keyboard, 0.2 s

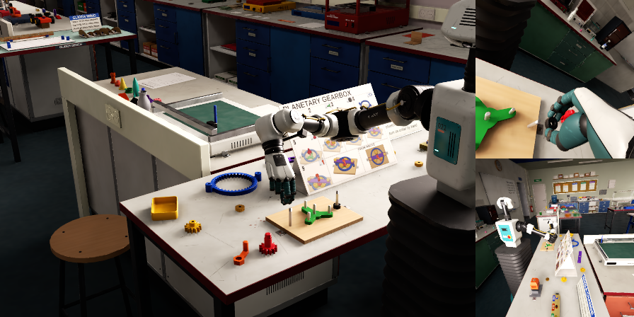R 120 775 1552, -1 100 0, 27 0 -96, 17, tips 14 29 124, 24 61 125, 7 62 125, -10 43 56, -22 42 51. Base. Camera 885, -1 38 92, 100 3 0

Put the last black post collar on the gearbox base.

> d9 f4 w3 q2 x15
